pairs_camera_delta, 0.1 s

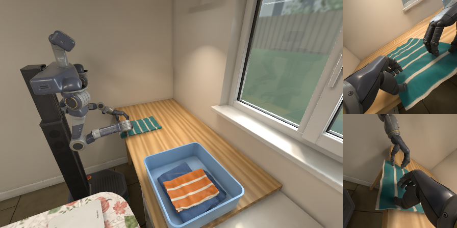R -360 145 1276, -11 71 70, -15 -71 69, 35, tips 14 22 124, 21 72 126, 4 72 125, -13 73 121, -28 75 109. L -419 75 1409, 35 88 34, -92 39 -7, 36, tips 15 -22 124, 21 -72 125, 4 -73 125, -13 -72 122, -28 -75 109. Base. Camera 1542, 0 -89 -46

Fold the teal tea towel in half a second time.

R: position x=+0 y=+1 z=+1 rotation rx=+0.0 ry=-0.1 rz=+0.1 grip=+3 thumb thumb_x=+2 thumb_y=-3 thumb_z=+0 index index_x=-1 index_y=+0 index_z=+0 middle middle_x=+0 middle_y=+0 middle_z=+0 ring ring_x=+0 ring_y=+0 ring_z=+1 little little_x=+0 little_y=+0 little_z=+0 | L: position x=-1 y=+3 z=+1 rotation rx=+0.0 ry=+0.0 rz=+0.2 grip=+7 thumb thumb_x=-2 thumb_y=+8 thumb_z=+1 index index_x=-1 index_y=-1 index_z=+0 middle middle_x=+0 middle_y=+0 middle_z=+0 ring ring_x=+0 ring_y=+0 ring_z=+0 little little_x=+0 little_y=+0 little_z=+0 | base forward=+0 left=+0 turn_left=+0.0
